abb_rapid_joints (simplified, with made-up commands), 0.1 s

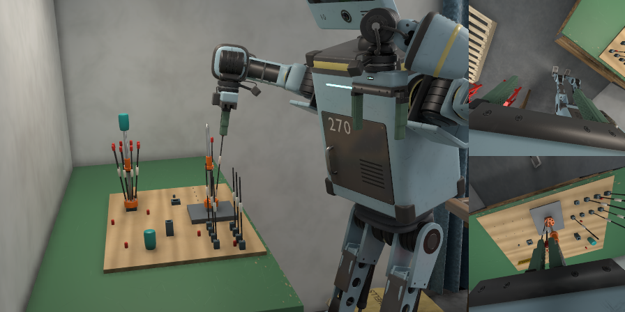R joints 125 72 -99 135 -83 90 84, 338 -301 270, 18 0 -98, 37 93 7, 8. L joints 130 69 -86 120 116 -111 56, 322 333 378, 0 0 -100, 0 -100 0, 110. Torso joints 505. Base. Camera 1141 1167 625, -48 -84 -25, -86 50 -4
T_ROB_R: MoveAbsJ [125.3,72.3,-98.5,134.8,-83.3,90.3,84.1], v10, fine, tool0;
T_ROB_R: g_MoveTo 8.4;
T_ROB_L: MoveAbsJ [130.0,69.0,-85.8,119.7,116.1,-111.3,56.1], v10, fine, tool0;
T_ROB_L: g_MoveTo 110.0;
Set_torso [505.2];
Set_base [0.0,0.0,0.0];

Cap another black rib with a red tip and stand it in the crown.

T_ROB_R: MoveAbsJ [125.0,72.8,-98.6,135.1,-83.6,89.8,84.0], v20, fine, tool0;
T_ROB_R: g_MoveTo 0.4;
T_ROB_L: MoveAbsJ [130.0,69.0,-85.8,119.8,116.1,-111.3,56.2], v10, fine, tool0;
Set_base [-0.2,-0.1,0.0];
